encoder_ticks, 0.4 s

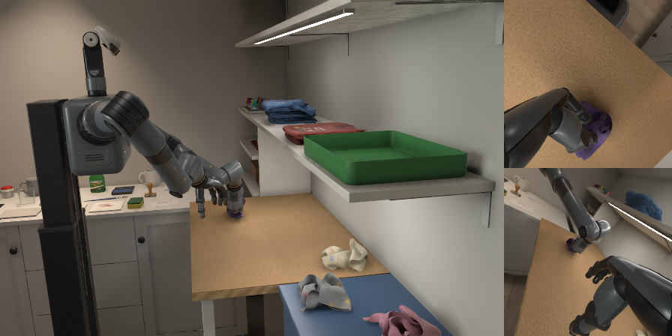R joints 77 90 -121 135 -17 -10 88, 401 -116 990, 9 14 -99, 58 80 17, 80, tips 17 -2 124, 28 95 124, 6 95 125, -17 95 121. L joints 39 39 -65 94 33 -98 -45, 521 249 881, 22 87 -43, 12 42 90, 4, tips 16 -30 124, 24 -50 125, 6 -51 124, -13 -48 121. Torso joints 758. Base. Camera 336 -1633 1463, 14 97 -22, 99 -15 -4
2930,3069,668,3587,1850,1930,3053,80,17,-2,124,28,95,124,6,95,125,-17,95,121,2486,2496,1307,3120,2428,934,1541,4,16,-30,124,24,-50,125,6,-51,124,-13,-48,121,758,0,0,2048

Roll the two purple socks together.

2929,3069,669,3587,1850,1930,3053,80,17,-2,124,28,94,125,6,95,124,-17,95,121,2486,2495,1309,3124,2430,932,1542,0,18,-47,118,23,-47,122,6,-53,123,-13,-55,121,758,0,0,2048
